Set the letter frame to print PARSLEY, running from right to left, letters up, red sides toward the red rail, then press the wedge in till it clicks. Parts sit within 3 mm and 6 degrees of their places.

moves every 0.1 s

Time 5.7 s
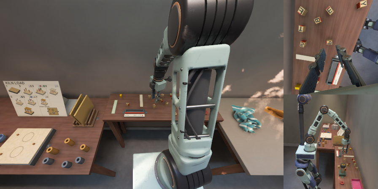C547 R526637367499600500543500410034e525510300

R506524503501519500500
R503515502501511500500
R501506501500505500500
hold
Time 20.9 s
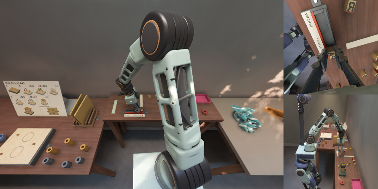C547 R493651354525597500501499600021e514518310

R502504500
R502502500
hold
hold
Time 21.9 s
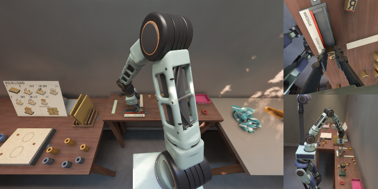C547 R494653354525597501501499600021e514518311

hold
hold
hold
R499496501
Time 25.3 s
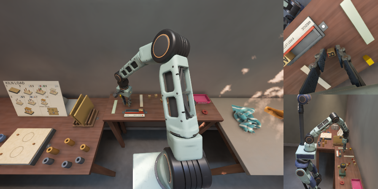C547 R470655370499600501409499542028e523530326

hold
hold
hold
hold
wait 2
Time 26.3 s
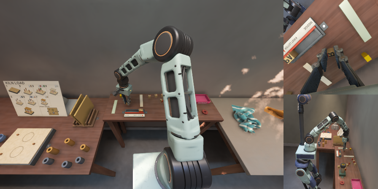C547 R471650370499600501411499545021e525527324

R511477490500518500500
R515487486499526500500
R518495484499532500500
R520498482500536500500
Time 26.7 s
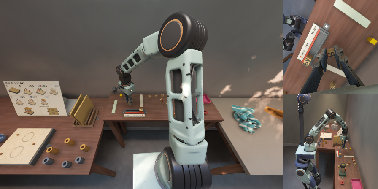C547 R477643365499600501433499574021e526519315

R521500481500538500500
R521500481499536500500
R518501484499532500500
R515502487500527500500
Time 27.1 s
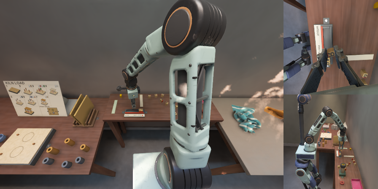C547 R485643357499600501481499598021e527513306

R511507490500518500500
R507513494499511500500
R503513498499505499500
R500510499
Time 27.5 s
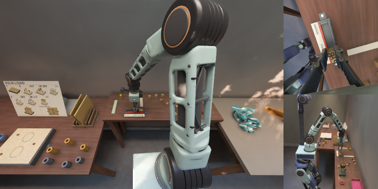C547 R489647354499600500501500600021e526513306

R500504500500500500500
R500501500
hold
R500500500
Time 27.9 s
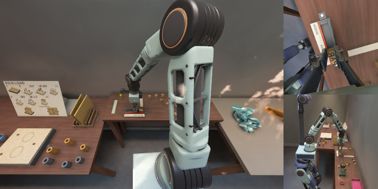C547 R489649354499600500501500600021e525514307

hold
R501502500
R502504501
R503506501
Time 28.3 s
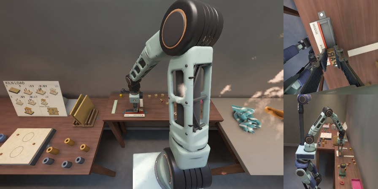C547 R489650354499600500501500600021e525514307

R504507500
R504508499
R503507500
R502504500
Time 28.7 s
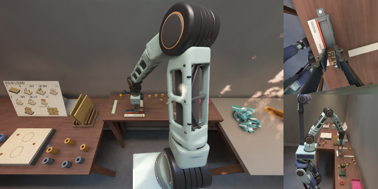C547 R491653354499600500501500600021e525515309

R502502500
hold
hold
hold
R500500500500500500513
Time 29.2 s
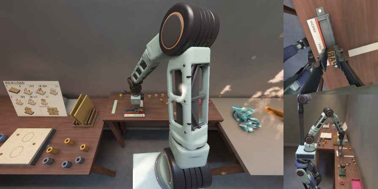C547 R491653354499600500501500600021e526515309

hold
hold
hold
hold
hold
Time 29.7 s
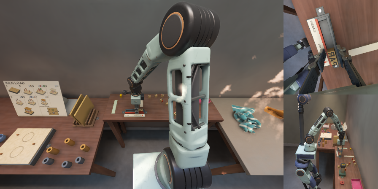C547 R491653354499600500501500600034e526515309

R500497500
R500491500
R501483502500502500500
R503478505500506500500
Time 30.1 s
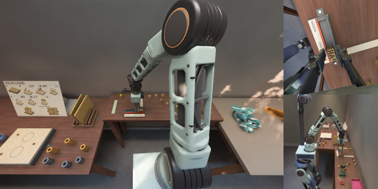C547 R492648355499600500503500600034e526513307

R506481509500512500500
R511489515500519500500
R515496522500527500500
R519500527500534500500
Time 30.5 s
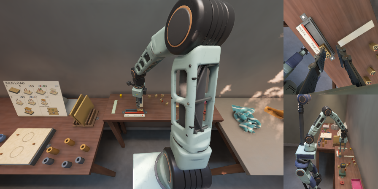C547 R497644362499600500536500593034e528512305

R521500530500537500500
R521500530500537500500
R521500530500538500500
R521501530500538500500
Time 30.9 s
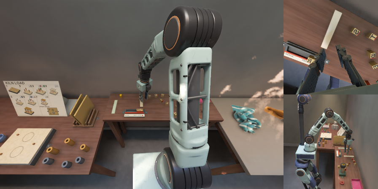C547 R506644376499600500581501558034e527516311

R521500531500538500500
R521500530500537500500
R520500528501535499500
R517501523501530499500
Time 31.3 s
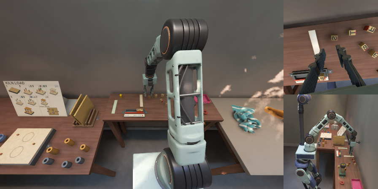C547 R515644388499600500600501508034e527521317

R512503518501522500500
R508505511500514500500
R505505506500508500500
hold
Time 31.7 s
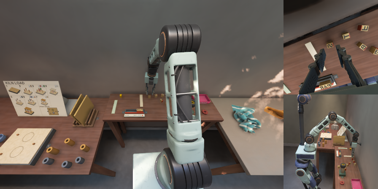C547 R518646393499600500599501488034e526524321

hold
hold
hold
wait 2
R499500500
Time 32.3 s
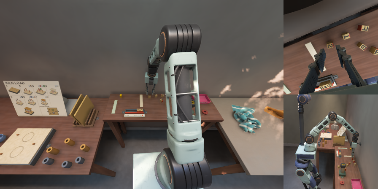C547 R518646393499600500599501489034e526524321

hold
hold
hold
R500504501
R500509501500501500500
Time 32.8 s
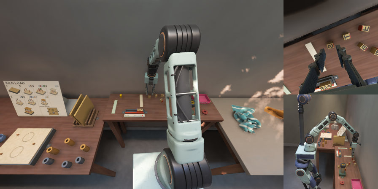C547 R518647393499600500599501489034e526525322

R500517501
R500521500
R500519500
R500513499
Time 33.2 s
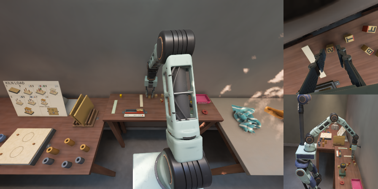C547 R518655393499600500599501488034e526528325

R500506500
hold
hold
R500500499500500500466
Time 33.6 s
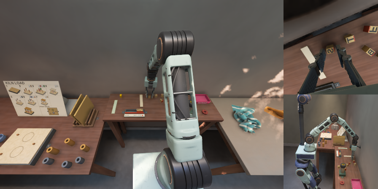C547 R518655393499600500599501488034e525529326

hold
R500500500
hold
hold
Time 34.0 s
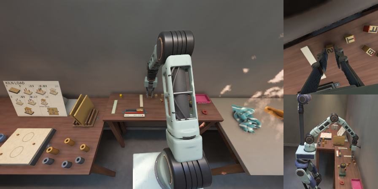C547 R518655393499600500599501488021e525529326

hold
hold
hold
R500493500
R499485499
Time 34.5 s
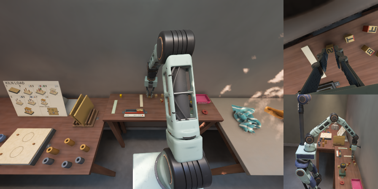C547 R518654393499600500599501488021e526528325

R496476496500504500500
R493471491500510500500
R486476484500517500500
R480487478500524500500
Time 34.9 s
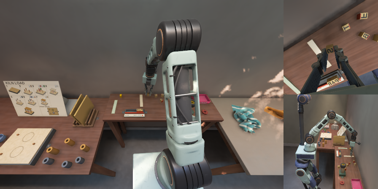C547 R513643388499600501595502469021e523522318

R474496472499531499500
R471499467499536500500
R470500465500538500500
R470500464500539500500
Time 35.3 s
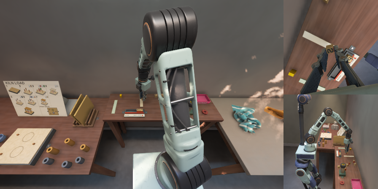C547 R501643373499600501565501424021e515516308

R469500465499539500500
R470500466499538500500
R473500469499534500500
R477501474500529500500
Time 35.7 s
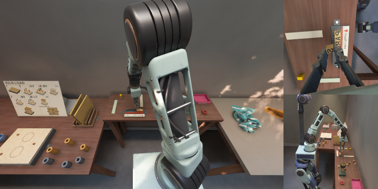C547 R488643359500600501517501402021e507513298

R484506481500521500500
R490510488499513501500
R495511495499506501500
R499509499
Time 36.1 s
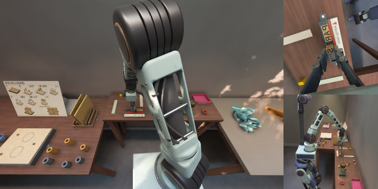C547 R484647354499600500500500400021e503513296

R500505499
R500502500
hold
hold
R501503500500501500500
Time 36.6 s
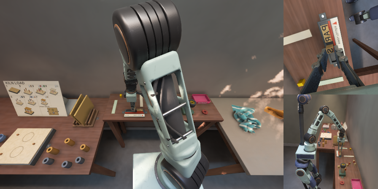C547 R485648354499600500500500400021e503514296

R503507499
R504509499
R504508500
R503508501
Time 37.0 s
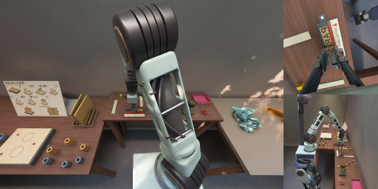C547 R486651354499600500499500400021e502515298

R503507500
R503504500
R502502500
hold
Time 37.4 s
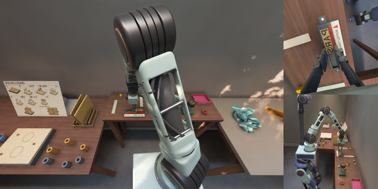C547 R487653354499600500499500400021e502515300

hold
hold
R500500500500500500513
hold
hold
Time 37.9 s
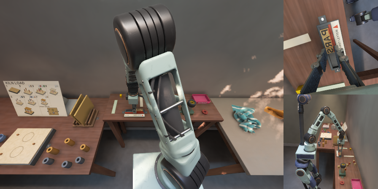C547 R487653354499600500499500400028e502515300

hold
hold
hold
R500497500
R501491500
